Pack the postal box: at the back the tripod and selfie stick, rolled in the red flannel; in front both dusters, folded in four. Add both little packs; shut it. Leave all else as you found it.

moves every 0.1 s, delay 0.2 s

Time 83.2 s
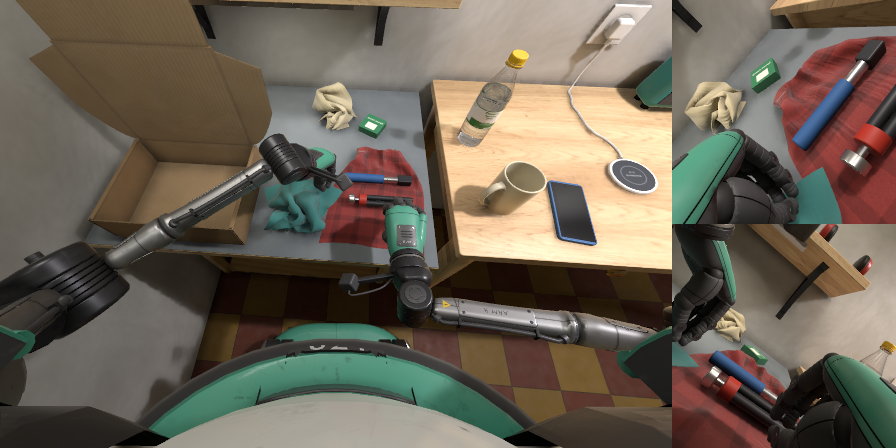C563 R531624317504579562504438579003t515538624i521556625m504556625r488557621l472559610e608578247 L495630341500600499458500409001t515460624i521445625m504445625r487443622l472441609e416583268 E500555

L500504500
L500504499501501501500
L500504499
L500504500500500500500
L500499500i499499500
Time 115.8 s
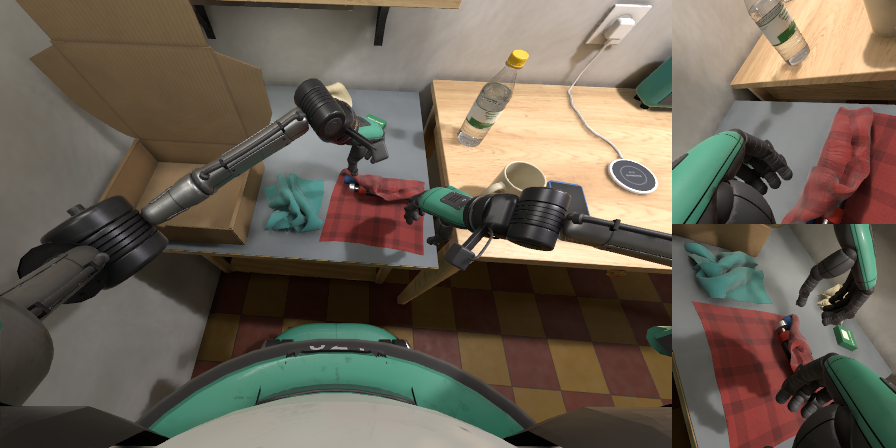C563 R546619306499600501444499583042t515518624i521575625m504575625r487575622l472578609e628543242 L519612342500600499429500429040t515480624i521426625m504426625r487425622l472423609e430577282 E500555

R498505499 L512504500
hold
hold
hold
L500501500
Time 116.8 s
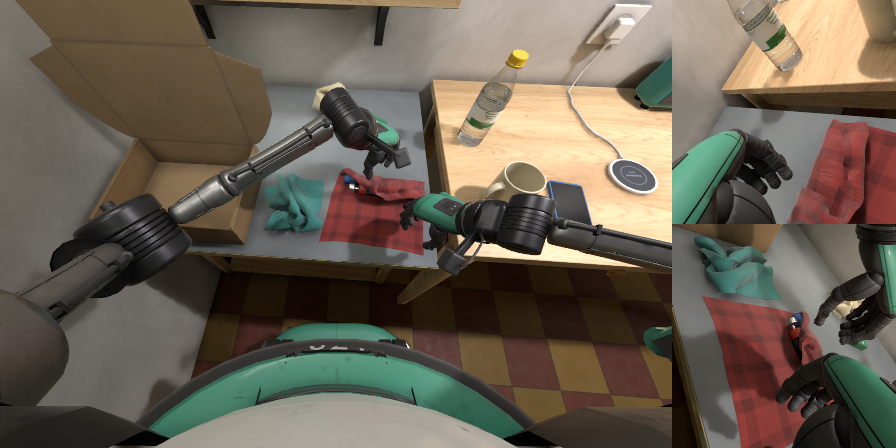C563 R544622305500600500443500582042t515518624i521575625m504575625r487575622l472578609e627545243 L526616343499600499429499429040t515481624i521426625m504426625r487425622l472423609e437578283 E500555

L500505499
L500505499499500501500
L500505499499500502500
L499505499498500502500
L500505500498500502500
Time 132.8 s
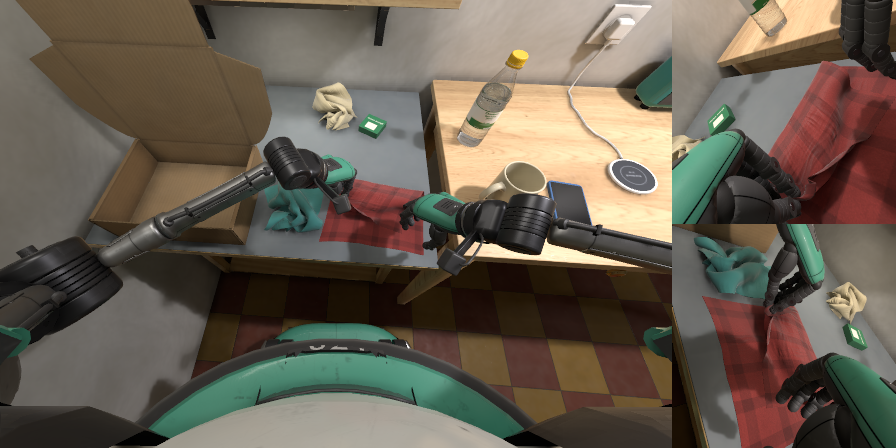C563 R544622305500600500443500582042t515518624i521575625m504575625r487575622l472578609e627546243 L505626330500600500429500429000t516460625i522449626m502453625r487453621l473451609e414581269 E500555

Lt502471487i498514494m502505497r500498500l499498500
Lt501487494i499502498m501496499r500492501l499495500
L500500500t500506498i499489500m500488499r500481502l499483501
Lt499513499i499486500m501485500r499480502l500482501
Lt499516500i500485500m501486500r500487500l501487500
Lt499511501i500492500m501489501r501496498l501494499
Lt500504500i500498499m501495500
hold
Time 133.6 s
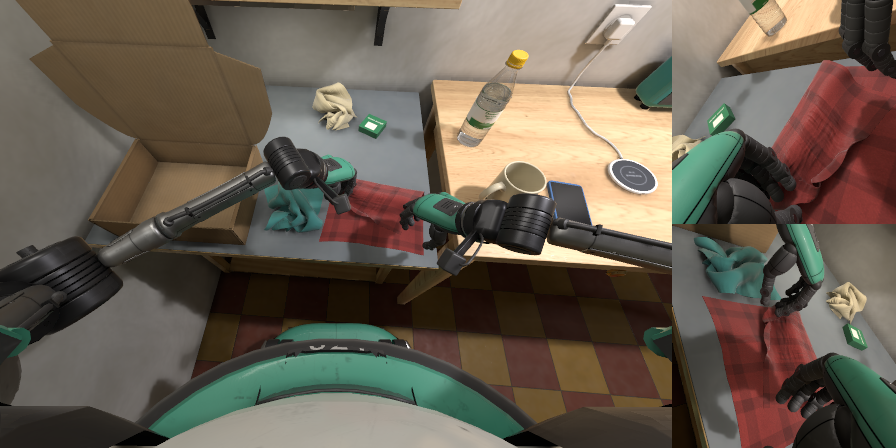C563 R544622305500600500443500582042t515518624i521575625m504575625r487575622l472578609e627546243 L505627330500600500429500429018t515469624i521435626m504438625r487433623l472433610e414581269 E500555

Lt500499500i500501500l500499500
hold
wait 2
L499494499t500506500i500494500m500494500r500493500l500494500
L499489499t500509500i500491500m500491500r500491500l500491500
L499487500500499500500
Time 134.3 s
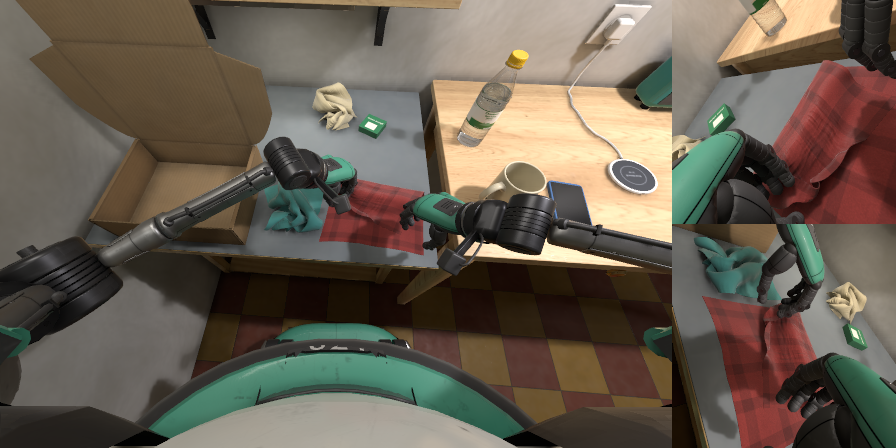C563 R544622305500600500443500582042t515518624i521575625m504575625r487575622l472578609e627546243 L505626330500600500429500429024t515473624i521433625m504433625r488433621l472431609e414581269 E500555

L499488499i500496500
L499490499500499500500
L500492499
L500494498499499500500
L500496497
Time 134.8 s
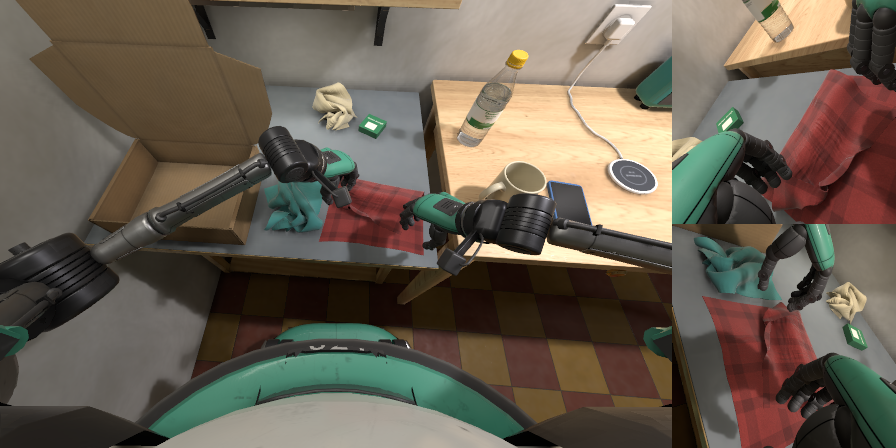C563 R544622305500600500443500582042t515518624i521575625m504575625r487575622l472578609e627546243 L504620329500600500430500428042t515481624i521425626m504425625r488425621l472422609e414580270 E500555

L500498495500498500500
L500500493500497500500
L500501488500497500500
L500501484500497500500e494501494
L500502480500497500500
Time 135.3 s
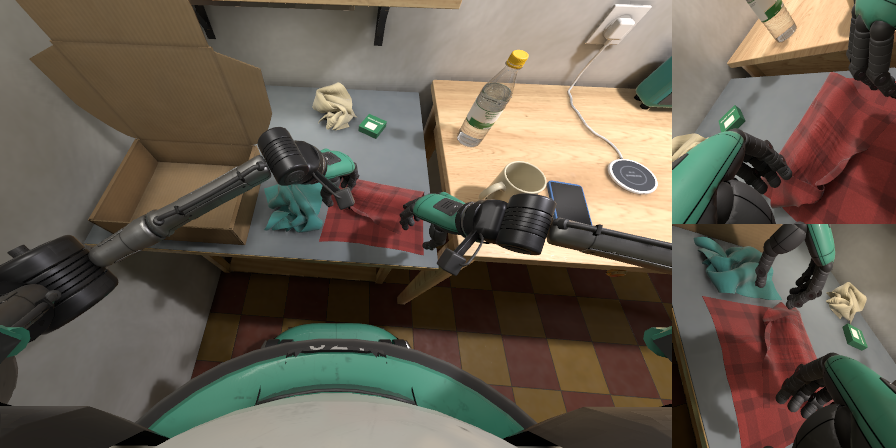C563 R544622305500600500443500582042t515518624i521575625m504575625r487575622l472578609e627546243 L504619327500600500433500426042t515481624i521425626m504425625r488424621l472422609e413581269 E500555

L500503478500497500500
L500505476500497500500
L500505476500498500500
L500504484
hold
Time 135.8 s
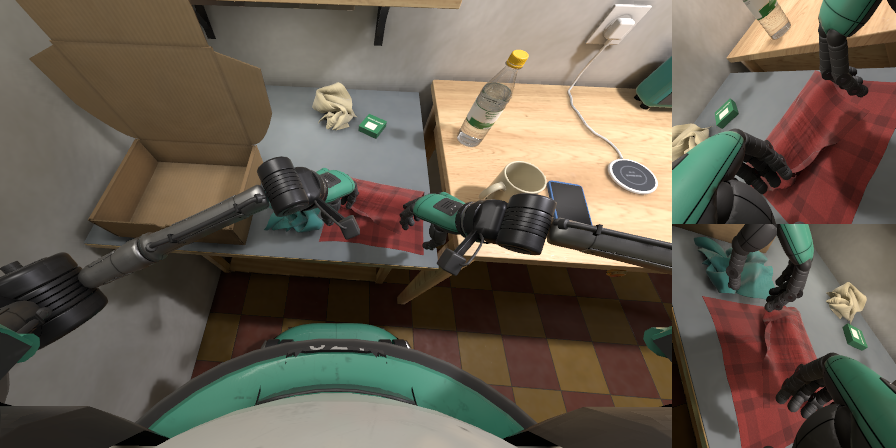C563 R544622305500600500443500582042t515518624i521575625m504575625r487575622l472578609e627546243 L504621315501600500437500422042t515481624i521425626m504425625r488424621l472422609e410582264 E500555

hold
hold
R502505502500502500500 L500505501500498500500
R504510503500504500500 L501511502500497500500
R504511503500505500500 L501514502500497501500
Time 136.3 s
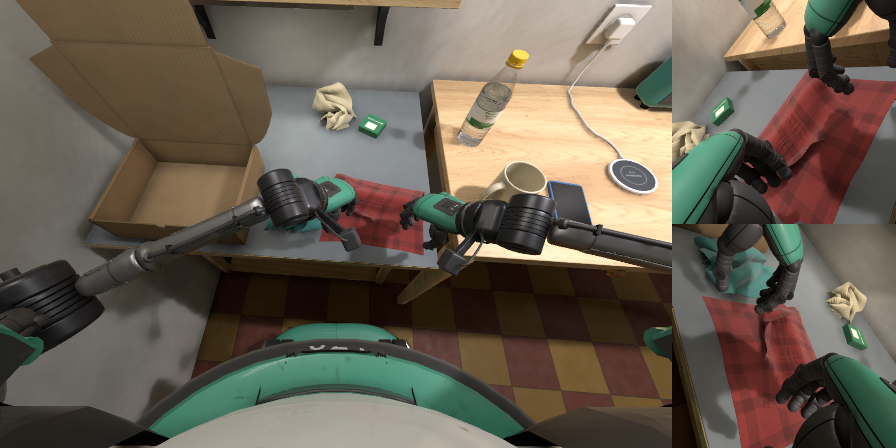C563 R545622305500600500444500583042t515518624i521575625m504575625r487575622l472578609e627545243 L504622313500600500438500422042t515481624i521425626m504425625r488424621l472422609e410583262 E500555

R503510503500505500500 L501512502
R503509502500506500500 L500510501500498500500
R502508501500505500500 L500509500500497500500
R501506501500503500500 L500507500
R500505501e499501503 L500506500
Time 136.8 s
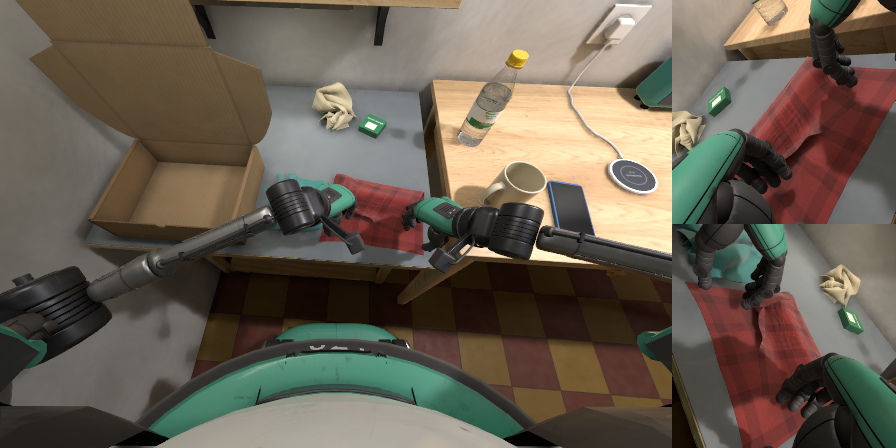C563 R546628307500600499452500588042t515518624i521575625m504575625r487575622l472578609e626548243 L504628314500600500442499419042t515481624i521425626m504425625r488424621l472422609e411585261 E500555

R500505500e499500503 L500506500
R500504500 L500505500
R500503499 L500504499
R500502500
R500501500 L500501500
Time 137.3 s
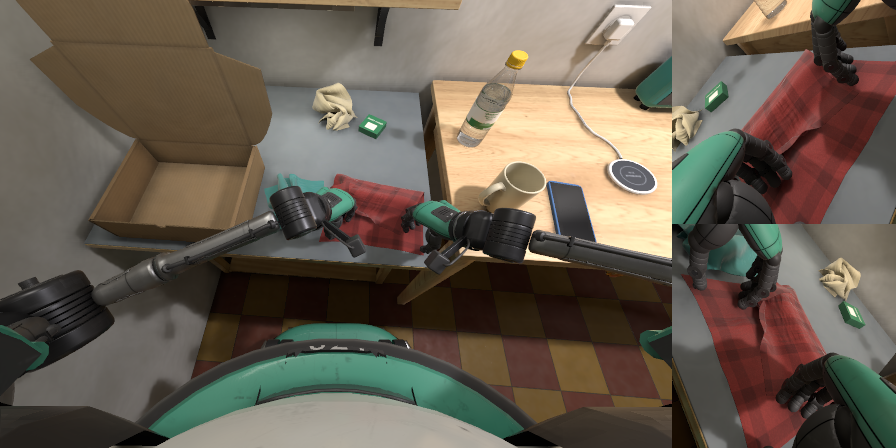C563 R547631307500600499453501588042t515518624i521575625m504575625r487575622l472578609e626550244 L504631314500600500443499418042t515481624i521425626m504425625r488424621l472422609e412586260 E500555

hold
R500500500
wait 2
R500501500 L500501500
R500502500 L500502500
R500503499 L500503500
R500503499 L499504500
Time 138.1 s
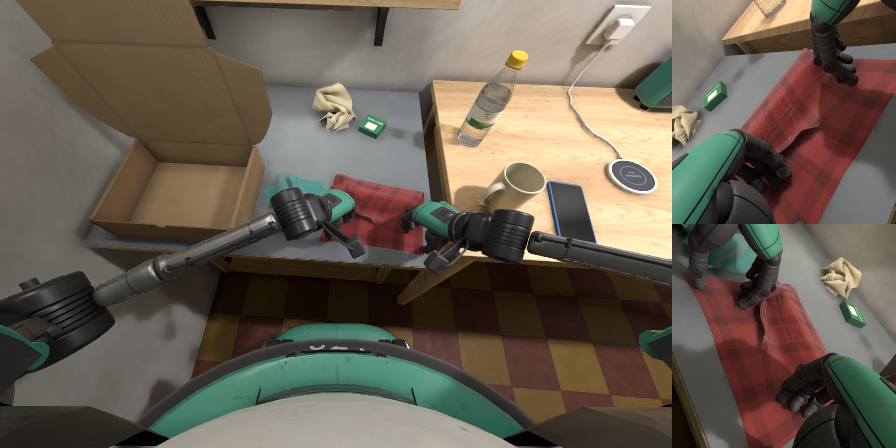C563 R547632307500600499453500588042t515518624i521575625m504575625r487575622l472578609e626550244 L504632314500600500443500418042t515481624i521425626m504425625r488424621l472422609e412586259 E500555

R500503500 L499504499
R500504500
hold
hold
Rt500505500i500496500m500496500r500495500l500495500 Lt500494500i500505500m500504500r500504500l500505500
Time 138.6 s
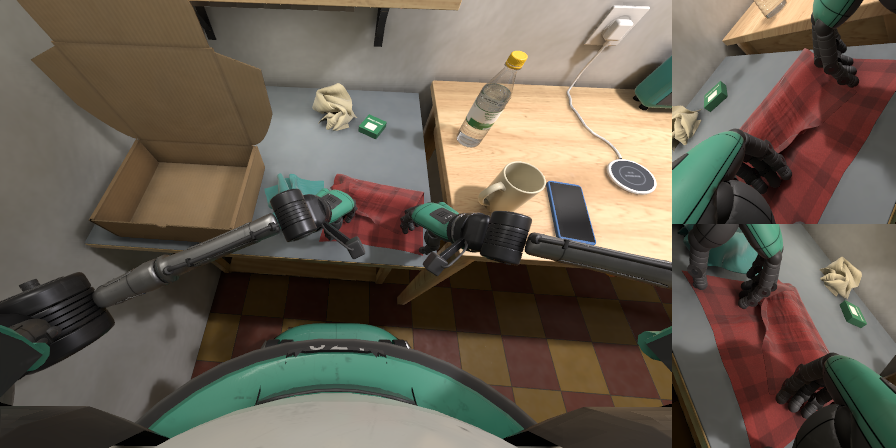C563 R547632307500600500453500588042t515518624i521575625m504575625r487575622l472578609e625551245 L505633314500600500443500418042t515481624i521425625m504425625r488424621l472422609e412586259 E500555

R500503499
R500502499r500495500 Lm500504500r500504500l500505500
Rt501506500i500495500m500496500r500495500l501495500 L499503499t500496500i500506500m500504500r500504500l500505500
Rm500496500r500495500l501495500 Lt500496500m500504500r500504500l500505500
R500503500t501505500m500496501r500495500l500495500 Lt500496500i500501499m500504500r500504500l500505500
Rt500506500i500494500m500496501r500495500l500495500 L499504499t500496500i500501499m500504500r500504500l500505500
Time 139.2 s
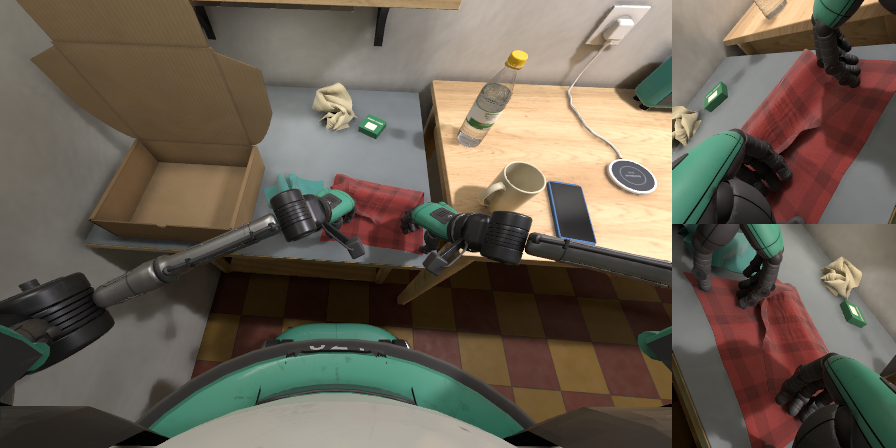C563 R546632307500600500453500588037t515520625i521573626m504570625r487569622l472571609e625551245 L505632314500600500443501418033t515476624i521426626m504430625r488430621l472429609e412586259 E500555

R501503499i500493500m500495500r500495500l500495500 Lt500496500m500504500r500504500l500505500
Rt500507500i500493500m500494500r500495500l500494500 Li500499500m499504500r500504500l500505500
R501503499t500507499i500492499m500494499r500495500l500495500 Lt501496500m499504500r500504500l500505500
Rt500507500i500497499m500494500r500495500l500495500 Lt501496500m500504500r500504500l500505500
Rt500506500m500495500r500495500l500494500 Lt500495500m500505500r500504500l501505500
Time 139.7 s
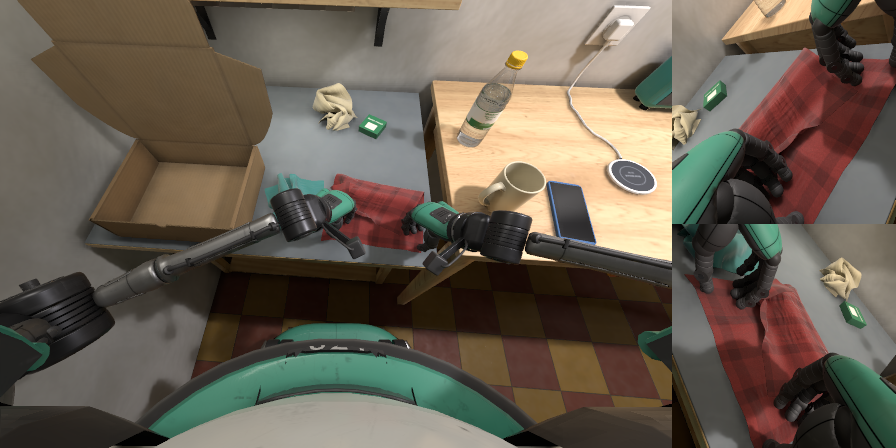C563 R546632308500600500453500588026t515525625i521569626m504563626r487561622l472563609e625551245 L505632314500600500443500418026t514472624i521427625m504436625r488436621l472437609e412586259 E500555

Rt500505500m500495500r500495500l500494500 L500503501t500494500m500505500r500504500l501505500
Rt500506500m500494500r500495500l500494500 Lm500505500r500504500l500505500
Rt501506500m500494500r500494500l500494500 L500503501t501492499m500505500r500504500l500505500
Rt501507499m501498499r500494500l500494500 Lt501491499m500505500r500504500l500505500
Rt500507499r500494500 Lt501490499m500505500r500504500l500505500
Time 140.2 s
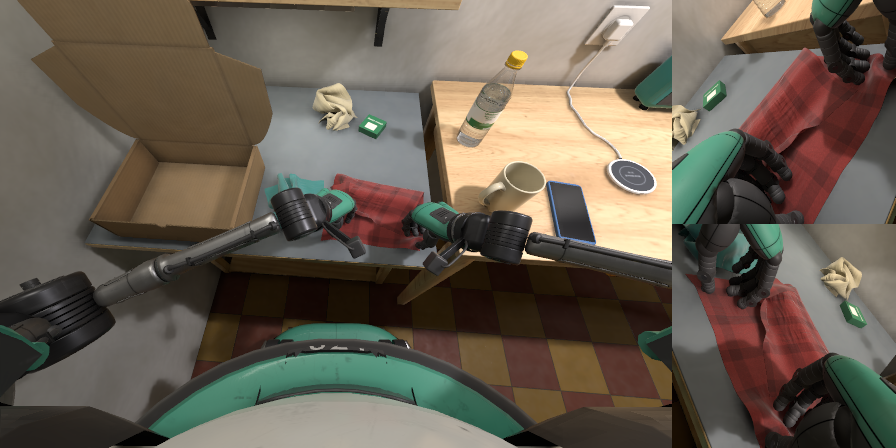C563 R546632307500600500453500588015t514532625i521567625m503558626r487553622l472554610e625551245 L505632314500600499443499418021t514471625i521426625m504443625r488442621l472445609e412586260 E500555

Rt500506500 Lm500505500r500504500l500504500
R501503499t500505500 L500503501t501489498m500505500r500504500
Rt500505500 Lt501488498m500505500r500504500
Rt500507499 L500503502t501488498r500504500
Rt501507498i500497500m500499500r500510500l500508500 Lt501490499r500504500
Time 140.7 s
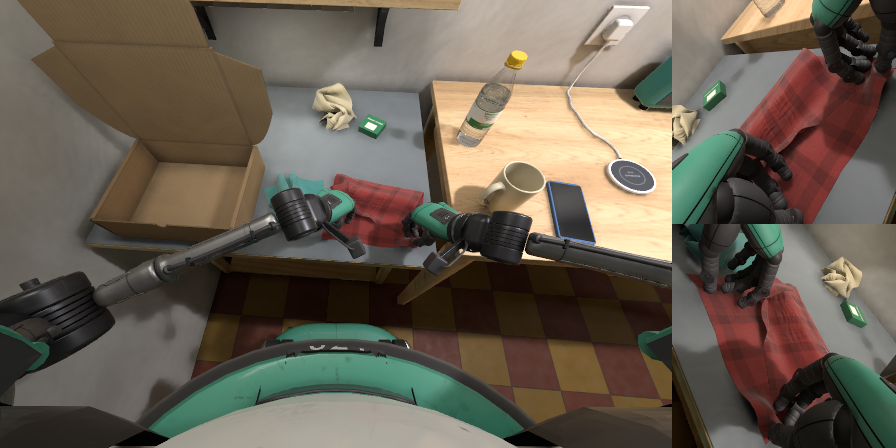C563 R547632307500600500453500588007t515540625i521567625m504557625r487547622l472549610e625551245 L504632314499600499442499418014t514468626i521426625m504451625r488448621l472451609e412586260 E500555

Rt502518493i500491498m500496499l500509500 Lt501489499
Rt503528487i500486496m500493497r500508500 Lt501490499
R500502502t503526487i500487496m500493497r500502500l500503500 Lt501490498r499497500l500498500
Rm500493497 Lt502482493i500506499m501503498r500493500l500493500
R501502500 Lt503470489i500513498m501506497r500495500l500495500
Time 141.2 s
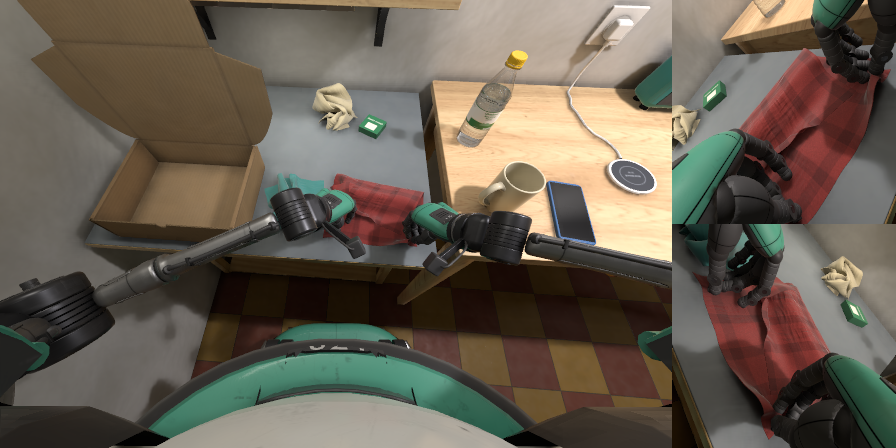C563 R547633307500600500453500588000t516548623i521561624m504555625r487556622l472557609e625551245 L505632314500600499442499418009t514463627i521426625m504453625r488453621l472451609e412586260 E500555

R501503500 L500502501t504466485i500516497m501508496
R501503500 L500501500t502476488
L500502500t501486492
L500503500
hold
